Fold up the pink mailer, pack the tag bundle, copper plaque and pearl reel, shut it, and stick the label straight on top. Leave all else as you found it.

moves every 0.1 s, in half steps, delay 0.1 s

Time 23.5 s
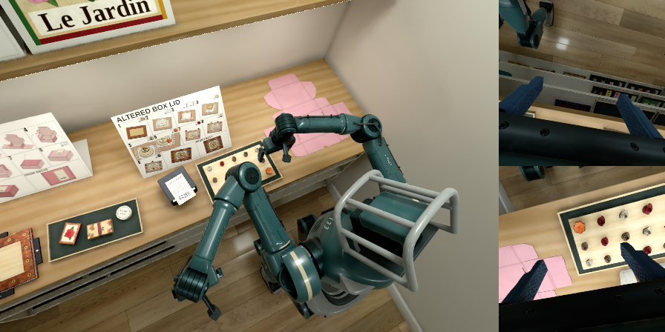C566 R545718361500600500409500459110e620673368 L483711246500600501409500458110e512664315

hold
R500496500 L500496500
R500488500e500488500 L500488500e500488500
R500476500e500474500 L500476500e500474500
R500464500e500462500 L500464500e500462500
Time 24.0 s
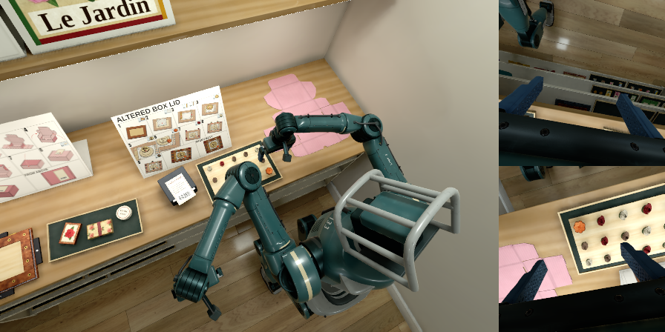C566 R545717362500600500409500459110e620672367 L483709246500600500409501458110e512663315

R500454500e500456500 L500454500e500456500
R500444500e499450498 L500444500e502450499
R500444500e499452498 L500446500e502452499
R500456500e500458500 L500456500e500458500
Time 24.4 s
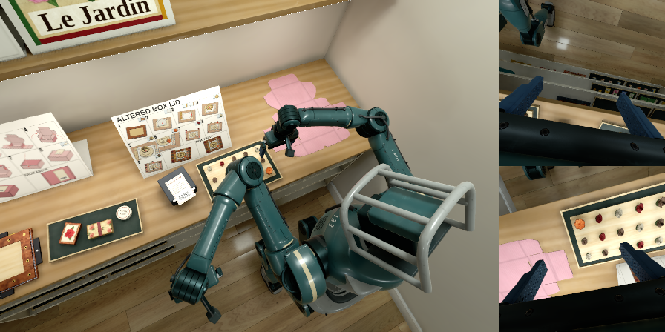C566 R545706362500600500409500459110e619663367 L483699246500600500409500458110e512654315

R500460500e500458500 L500460500e500460500
R500464500e500460500 L500462500e500460500
R500458500e500460500 L500458500e500460500
R500460500e500462500 L500460500e500460500
